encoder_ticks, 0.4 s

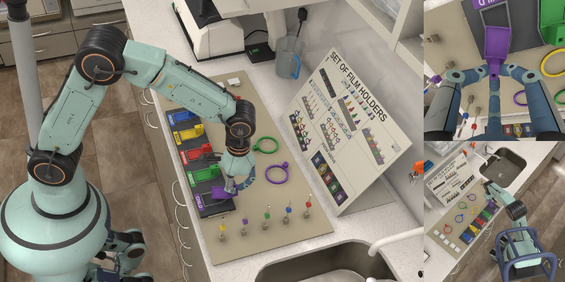R joints 20 15 102 1 55 -65, 416 -168 80, -4 -4 -100, 71 70 -5, 11, tips 0 -14 146, 12 7 146, -10 7 145. Torso joints 225. Base. Camera 145 -868 1086, 19 65 -74, 96 -29 -1
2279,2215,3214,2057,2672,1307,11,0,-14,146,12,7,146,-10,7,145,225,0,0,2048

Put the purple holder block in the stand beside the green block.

2258,2186,3291,2044,2620,1054,0,0,-3,140,1,-3,138,-2,0,140,225,0,0,2048
